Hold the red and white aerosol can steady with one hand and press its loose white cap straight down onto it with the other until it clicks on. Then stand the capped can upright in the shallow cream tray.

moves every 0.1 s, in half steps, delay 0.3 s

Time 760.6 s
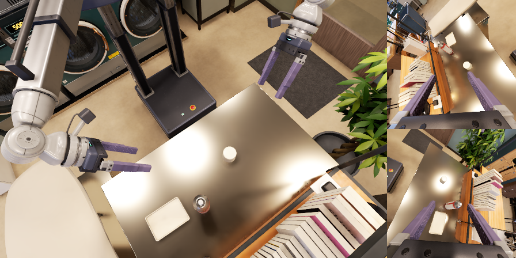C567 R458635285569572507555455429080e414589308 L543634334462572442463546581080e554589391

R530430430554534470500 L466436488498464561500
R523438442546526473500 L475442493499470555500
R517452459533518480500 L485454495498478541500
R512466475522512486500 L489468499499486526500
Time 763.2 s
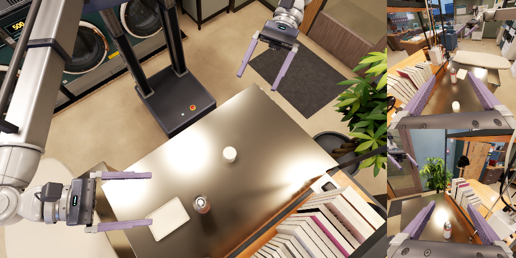C567 R470618261592537508508500400080e411594281 L531619329453539421414500550080e546594400

R499556502e502548501 L501558503e499548497
R501554503e502546501 L498554504e498546499
R501552503e502548501 L500552504e498548499
R500548504e499548502 L501550503e500548500
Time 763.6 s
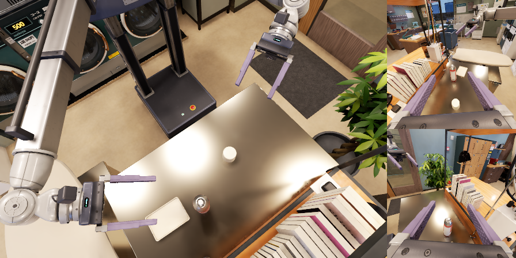C567 R470629261592538508508500400080e411604281 L531630329454540421414500550080e546604400

R498550504e499548502 L501552503e501548498
R499550502e500548500 L499552502e501548498
R499550502e500548500 L499550502e500548500
R501550503e500548500 L501550503e500548500
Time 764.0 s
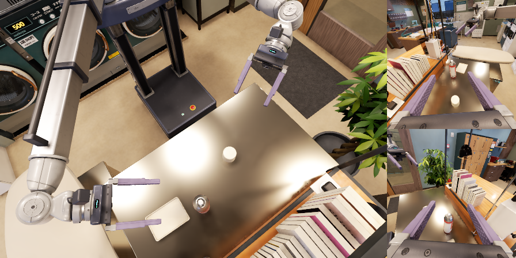C567 R470638261592539508508500400080e412612281 L531639329454540421414500550080e546612400

R501550503e502548501 L501550503e500548500
R501550503e502548501 L501552503e500548500
R501550503e500548500 L499552502e501548498
R499550502e500548500 L499552502e500548500
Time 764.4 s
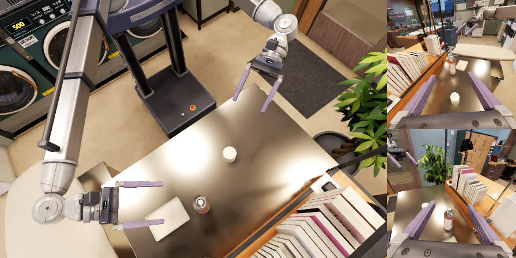C567 R470648261592539508508500400080e411622282 L531649329454541421414500550080e546622400

R499552502e500548500 L501552503e500548500
R499548502e500548500 L501548503e500548500
R501546503e500546500 L501548503e500546500
R501550503e502548501 L499552502e498548499
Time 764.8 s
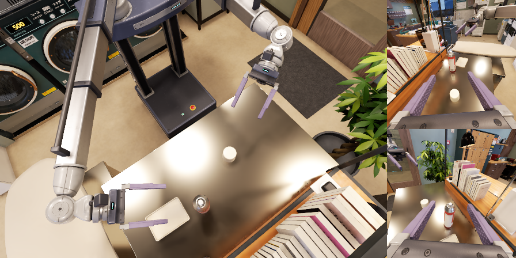C567 R470659261592539508508500400080e412634281 L531660329454541421414500550080e546634399

R501552503e502548501 L501552503e499548497
R501550503e502548501 L499550502e500548500
R499548502e500548500 L501548503e500548500
R499548502e500548500 L499550502e500548500
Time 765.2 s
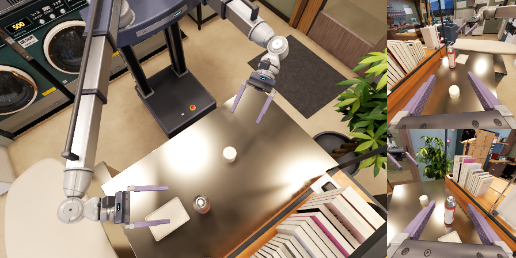C567 R470668261592539508508500400080e412642282 L531669329454541421414500550080e546642400

R499550502e500548500 L501552503e500548500
R501548503e500548500 L501550503e500548500
R501550503e502548501 L501550503e500548500
R501550503e502546501 L499550502e500546500
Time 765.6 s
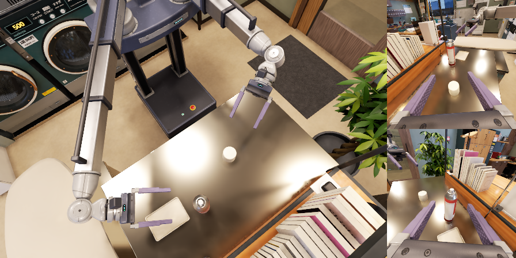C567 R470679261592539508508500400080e411654281 L531680329454541421414500550080e546654400

R499552502e500548500 L499552502e499548497
R500548500e500548500 L499550502e500548500
R500544500e498548499 L501546503e502548501
R501538503e497546501 L501538503e502546501
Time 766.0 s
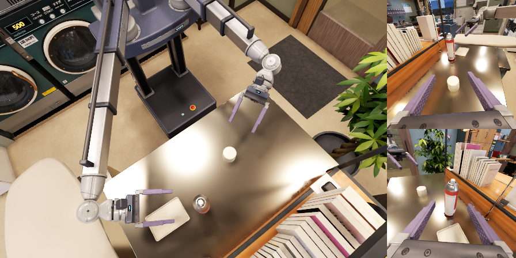C567 R470689261592539508508500400080e412664282 L531690329454541421414500550080e546664400

R501530503e497538501 L501530503e502538501
R501520503e499526502 L499520502e500526500
R499508502e500512500 L500510500e501512498
hold
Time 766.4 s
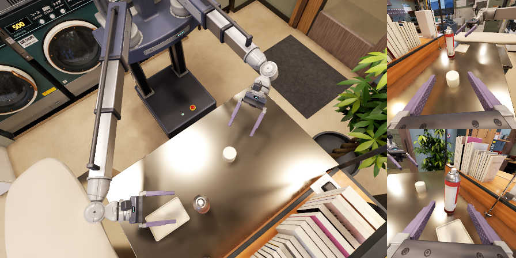C567 R470697261592537508508500400080e411672281 L531698329454539421414500550080e546672400

hold
hold
hold
R501502503 L501502503
R501514503e500518500 L501514503e500518500
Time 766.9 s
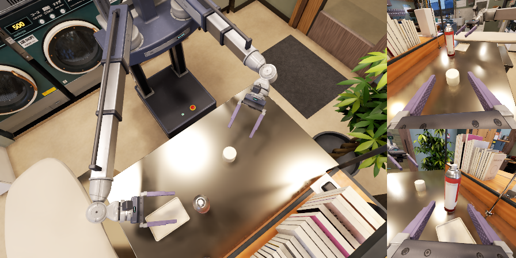C567 R470699261593537508508500400080e411675281 L531700329453539421414500550080e546675400

R501532503e500534500 L501532503e500534500
R500548500e502544501 L499548502e498544499
R500558500e503550499 L499560502e499550497
R499556502e502548501 L499558502e499548497
R501554503e502548501 L501554503e499548497
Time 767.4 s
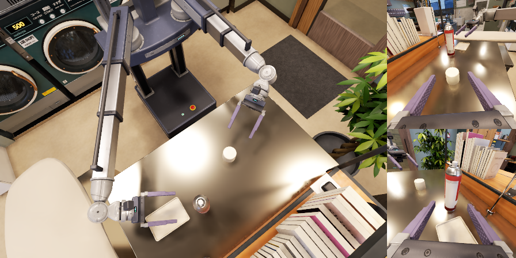C567 R470702261592537508508500400080e411678282 L531703329453539421414500550080e547678400

R501550503e502548501 L501550503e500548500
R501548503e500548500 L501548503e500548500
R499540502e497548501 L499542502e502548501
R499526502e496536500 L500528500e502536501
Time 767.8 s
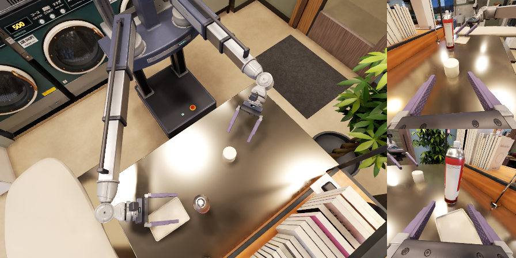C567 R470715261592539508508500400080e412691281 L531715329454541421414500550080e546691400

hold
hold
hold
hold
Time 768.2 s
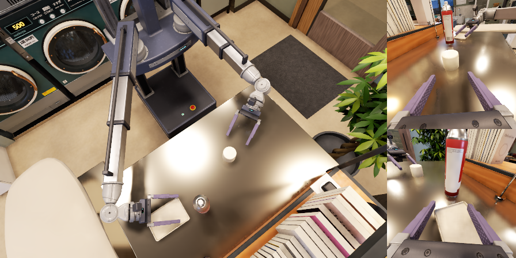C567 R470722261592537508508500400080e411698282 L531723329453539421414500550080e546698400

hold
L494496493
L486496478
L471498453
L463498434
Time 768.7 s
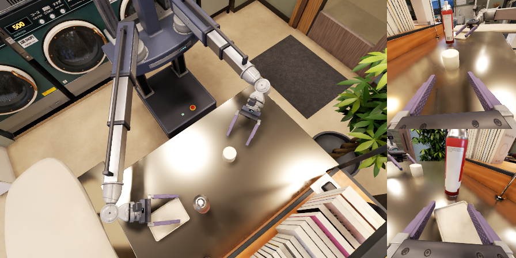C567 R470722261592537508508500400080e411698282 L531723329454539421414500550080e546698400

L456496424
L457496427500500500460
L465496444500500500460
L478496463500500500460
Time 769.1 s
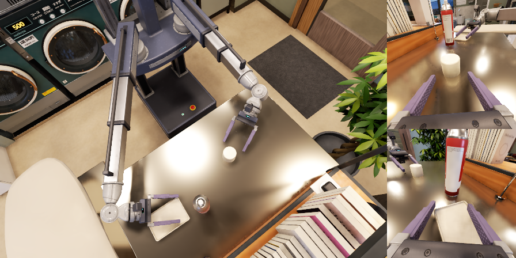C567 R470722261592537508508500400080e411698282 L525723319453539421414500551080e541698388

L492496485
L497496496500500500460
L501496503500500500460
L501496503500500500460
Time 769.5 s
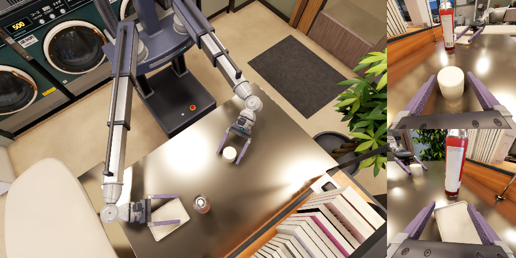C567 R470722261592537508508500400080e411698282 L519723308453539421414500551073e537698381

L501496503500500500490
L499496502500500500490
L499498502500500500490
L499498502500500500490
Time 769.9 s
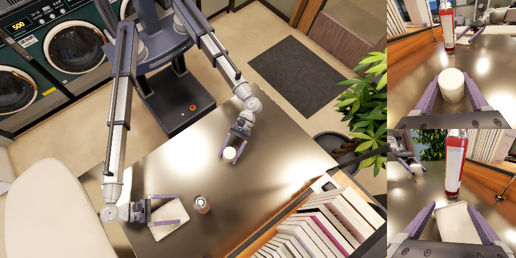C567 R470722261592537508508500400080e411698282 L518723308453539421414500551053e537698380

hold
L501496503
hold
hold
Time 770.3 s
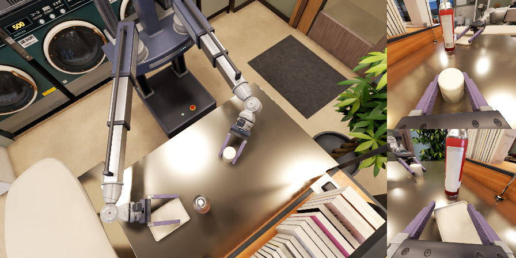C567 R470722261592537508508500400080e411698282 L518723308453539421414500551052e537698380

hold
R499494502 L501494503
R499484502e500488500 L499486502e498488499
R501472503e500476500 L499474502e498476499
R501458503e500464500 L499460502e500464500
R501448503e500456500 L502448501e501456503
R500436500e498452499 L502436501e501452503
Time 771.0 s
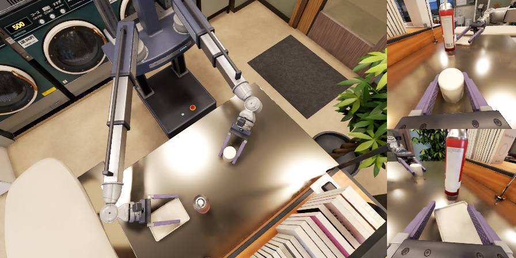C567 R470720261592537508508500400080e411696282 L518721308453539421414500551052e537696380

R500434500e496452498 L501434503e500452504
R499440502e498452499 L501440503e498452504
R501444503e499452502 L501444503e499452502
R501446503e499452502 L499446502e497452501
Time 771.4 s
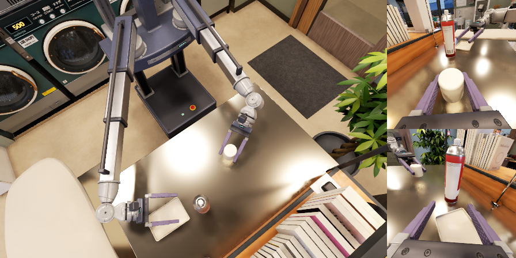C567 R470710261593536508508500400080e411686281 L518711308453537420414500551052e537686380

R501444503e500452500 L499444502e499452502
R501444503e499452502 L499446502e497452501
R501444503e500452500 L501446503e499452502
R501444503e500452500 L501444503e499452502
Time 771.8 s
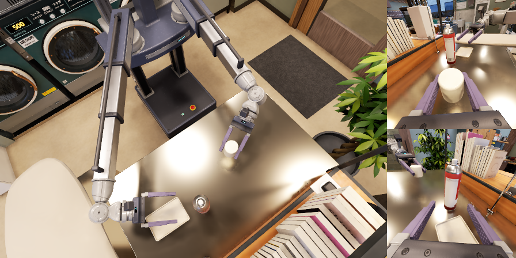C567 R470700261593536508508500400080e411676281 L518701308453537420414500551052e537676380

R499444502e500454500 L501444503e499454502
R499444502e498454499 L501444503e499454502
R499448502e500454500 L499448502e497454501
R501456503e504452502 L499456502e496452498
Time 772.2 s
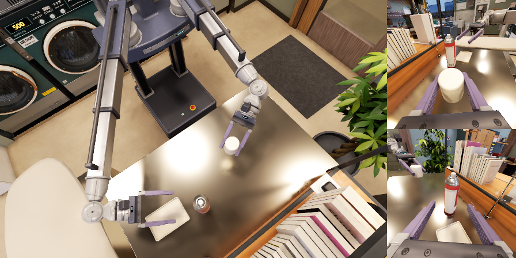C567 R470690261593536508508500400080e411666281 L518691308453537420414500551052e537666380

R501470503e504468502 L499470502e496468498
hold
hold
hold
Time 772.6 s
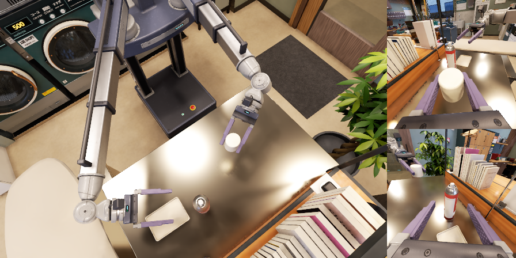C567 R470681261592537508508500400080e411657281 L518682308453539421414500551051e537657380

hold
R503500504499500502500 L500488500495500502500
R505508503499500506500 L497478496491500505500
R507520503499500513500 L489466482486502507500
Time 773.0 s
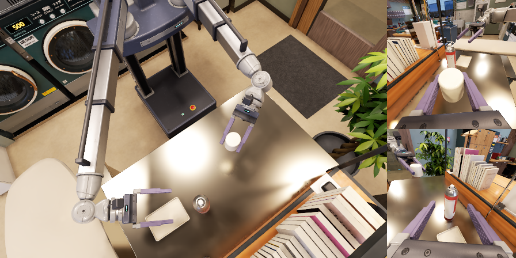C567 R470681261592537508508500400080e411657281 L518682308453539421414500551051e537657380

R510530502499500517500 L478454463482504511500
R515538505499500522500 L463450437481508513500
R518542504498500523500 L450452417482510511500
R522542504497500525500 L439466399488510507500
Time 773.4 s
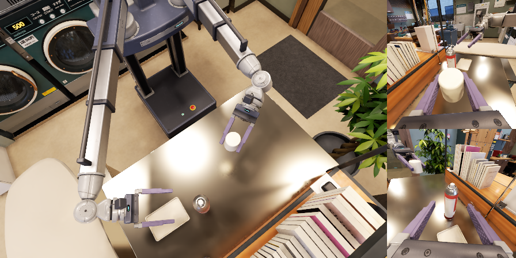C567 R471683261591541508508500400080e413657282 L517678306452533419414500551051e537657380

R524538505496500522500 L435480390494510504500
R524528505498500519500 L434490387497512501500
R522520506499500513500 L435494390498512499500
R518508504 L443496405500510500500
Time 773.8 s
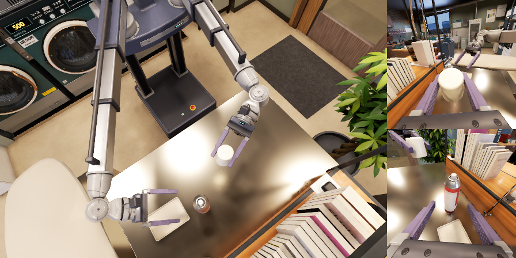C567 R475693261583556507508500400080e422657282 L506670287444520419418500557051e531657358

R514502504 L452496422500508500500
R511498505499500502500 L466496446
L479496468500502500500
R505494504 L491494487
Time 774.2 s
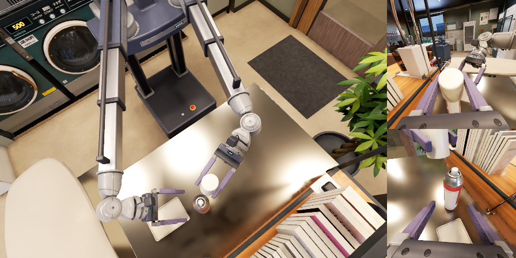C567 R479696262578562507508500400080e427657283 L493670266438519424422500563051e524657336

hold
R501496503
hold
hold
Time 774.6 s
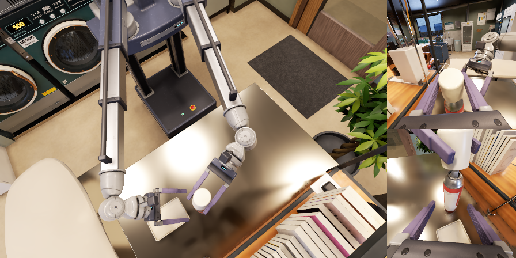C567 R480697262578563507508500400080e428657283 L489670259437520425424500564051e522657331

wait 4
R509496504
R520496505
R537496506 L503496504
R549496508
R558496507
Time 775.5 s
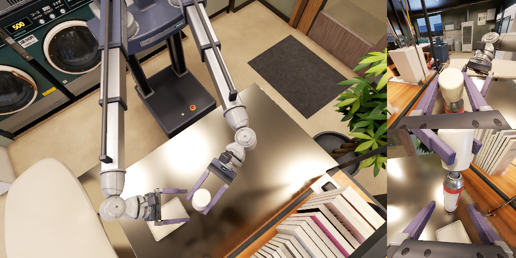C567 R481697262578563507508500400080e429657283 L489670259437519425423500564051e522657331

R558496507500500500460
R543496507500502500460
R529496505500502500460
R514496504
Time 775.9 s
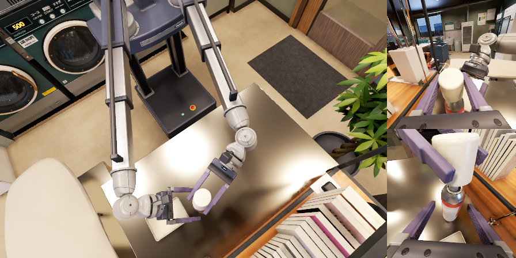C567 R492697263578563507509500400080e439657284 L490670259437519425423500564051e523657331

R505496503500500500460
R501496503500500500460
R501494503500500500460
R498496504500500500490
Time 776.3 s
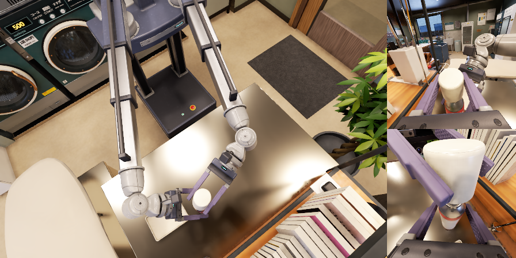C567 R496697263578563506508500400063e443657284 L490670259437519425423500564051e523657331

R498496504500500500490
R498496504500500500490
hold
hold
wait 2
